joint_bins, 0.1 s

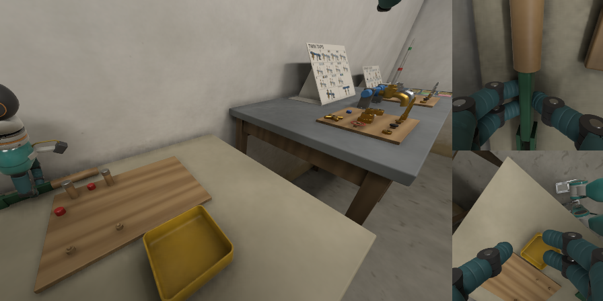R joints 109 65 -69 118 -67 95 89, 361 -137 360, 1 0 -100, -98 18 -1, 30, tips 0 -24 145, 12 23 147, -12 23 147. L joints 84 67 -112 77 -97 52 -104, 502 482 20, 8 30 -95, -76 -60 -25, 5, tips 0 11 145, 12 -12 146, -12 -12 146. Torso joints 479. Base. Head 0 30. Camera 199 0 308, 87 0 -50, 0 -100 0

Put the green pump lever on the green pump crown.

128 128 128 128 128 127 129 64 128 124 128 128 131 128 128 131 128 130 130 128 132 127 130 130 0 128 128 128 128 128 128 128 128 128 128 128 128 128 128 128
